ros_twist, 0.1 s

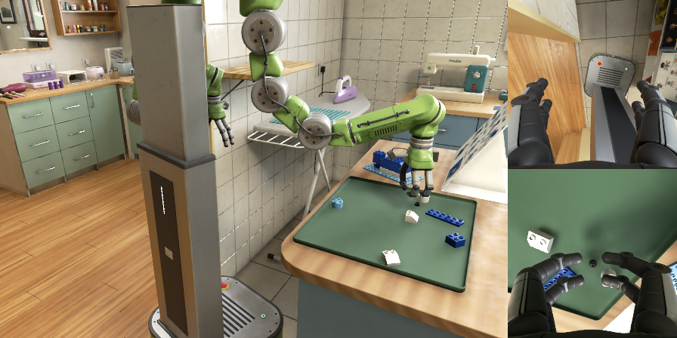R 346 -562 45, 0 0 -100, 70 71 0, 25, tips 18 -20 130, 18 21 131, -18 21 131, -18 -20 131. L 193 199 78, 0 1 -100, 18 -98 0, 126, tips 18 74 147, 18 -74 147, -18 -74 147, -18 74 147. Base. Camera -705 -986 549, 63 68 -38, 73 -69 -1

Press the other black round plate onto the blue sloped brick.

right_twist: {linear: {x: -0.002, y: -0.001, z: -0.080}, angular: {x: 0.00, y: 0.00, z: 0.00}}
right_gripper: {position: 0.025}
right_thumb: {thumb_x: 0.000, thumb_y: 0.000, thumb_z: 0.000}
right_index: {index_x: 0.000, index_y: 0.000, index_z: 0.000}
right_middle: {middle_x: 0.000, middle_y: 0.000, middle_z: 0.000}
right_ring: {ring_x: 0.000, ring_y: 0.000, ring_z: 0.000}
left_twist: {linear: {x: 0.000, y: 0.000, z: 0.000}, angular: {x: 0.00, y: 0.00, z: 0.00}}
left_gripper: {position: 0.126}
left_thumb: {thumb_x: 0.000, thumb_y: 0.000, thumb_z: 0.000}
left_index: {index_x: 0.000, index_y: 0.000, index_z: 0.000}
left_middle: {middle_x: 0.000, middle_y: 0.000, middle_z: 0.000}
left_ring: {ring_x: 0.000, ring_y: 0.000, ring_z: 0.000}
cmd_vel: {linear: {x: 0.000, y: 0.000}, angular: {z: 0.00}}
